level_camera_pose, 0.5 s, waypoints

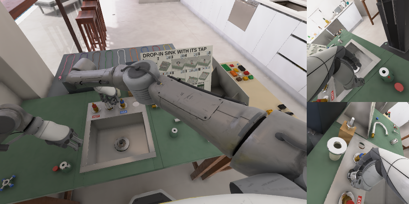R -257 587 499, -31 95 0, 95 31 -2, 31, tips 15 27 134, 25 70 135, 6 78 135, -11 47 60. L -353 564 222, 0 100 1, -100 0 3, 35, tips 14 -25 134, 25 -76 135, 6 -77 135, -11 -44 71. Base. Head -12 50. Camera 1497, 0 77 64, 100 0 0
R436647375469595500595531498031t500500500i500500500m500500500r500500500 L412641305500600501400500503035t500500500i500500500m500500500r500500500 B500500500 E500500

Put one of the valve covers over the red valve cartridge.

R444635376471595496595530510063t497484500i500520501m501517500r500497509 L406644289500600501405500531075t497520500i500479500m500479500 E499499
